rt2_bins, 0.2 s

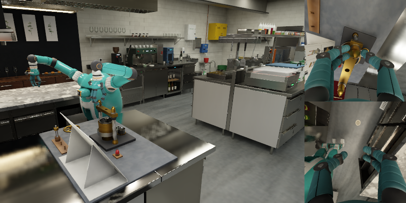R 364 -381 257, -1 -1 -100, 16 -99 0, 37, tips 0 -28 145, 12 26 147, -12 27 147. L 387 489 262, 0 0 -100, -100 -2 0, 26, tips 0 22 146, 12 -20 146, -12 -20 147. Base. Camera 1219 1501 658, -78 -55 -30, -58 82 0

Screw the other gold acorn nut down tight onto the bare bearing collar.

0 128 128 128 128 128 128 179 128 128 128 128 128 128 128 128 128 128 128 128 128 128 128 193 128 128 128 128 129 128 128 128 128 128 128 128
